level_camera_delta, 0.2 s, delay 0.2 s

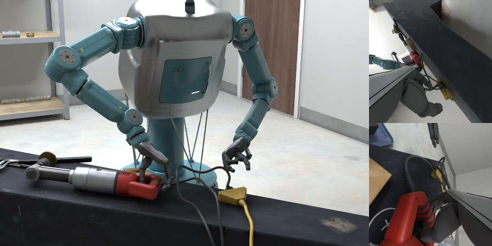R -97 643 1554, -12 88 -45, 99 11 -6, 54, tips 15 12 124, 21 81 125, 5 81 125. L 198 656 1744, 29 30 -91, 95 -3 30, 26, tips 15 -18 125, 15 -76 125, 6 -44 74. Camera 1101, 0 27 96, 100 0 0

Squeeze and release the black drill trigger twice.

R500500500500500500489t500506500i500494500m499494500 L500500500500500500499t500500500i500501501m500500499
